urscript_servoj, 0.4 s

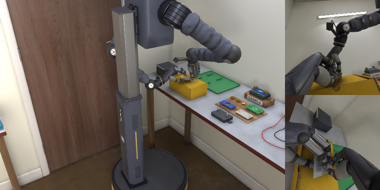R joints 52 23 -107 110 11 -55 48, 347 33 96, 14 -11 -98, 48 87 -3, 11, tips 15 33 125, 21 57 125, 4 61 125, -13 61 122, -27 63 109. L joints -33 4 -27 79 10 63 2, 286 37 114, 86 -42 -30, -41 -20 -89, 16, tips 14 -29 124, 21 -60 125, 4 -61 125, -13 -61 121, -27 -62 109. Torso joints 880. Base. Camera -636 -1386 911, 35 80 -48, 91 -42 -4
servoj([0.9068, 0.4101, -1.8720, 1.9135, 0.1896, -0.9673, 0.8352]) # right
rq_move(226) # right
set_thumb([0.015, 0.033, 0.125]) # right
set_index([0.021, 0.057, 0.125]) # right
set_middle([0.004, 0.061, 0.125]) # right
set_ring([-0.013, 0.061, 0.122]) # right
set_little([-0.027, 0.063, 0.109]) # right
servoj([-0.5713, 0.0783, -0.4772, 1.3754, 0.1719, 1.0922, 0.0391]) # left
rq_move(212) # left
set_thumb([0.014, -0.029, 0.124]) # left
set_index([0.021, -0.060, 0.125]) # left
set_middle([0.004, -0.061, 0.125]) # left
set_ring([-0.013, -0.061, 0.121]) # left
set_little([-0.027, -0.062, 0.109]) # left
set_torso([0.880])
set_base([0.000, 0.000, 0.0000])

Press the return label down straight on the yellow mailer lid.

servoj([0.9005, 0.4044, -1.8800, 1.8938, 0.1939, -0.9641, 0.8326]) # right
rq_move(206) # right
set_index([0.023, 0.074, 0.128]) # right
set_middle([0.004, 0.060, 0.125]) # right
set_little([-0.027, 0.063, 0.110]) # right
servoj([-0.5829, 0.0809, -0.4784, 1.3854, 0.1709, 1.0934, 0.0371]) # left
rq_move(205) # left
set_thumb([0.015, -0.027, 0.125]) # left
set_ring([-0.013, -0.061, 0.122]) # left
set_little([-0.028, -0.063, 0.109]) # left
set_base([0.000, 0.000, 0.0001])
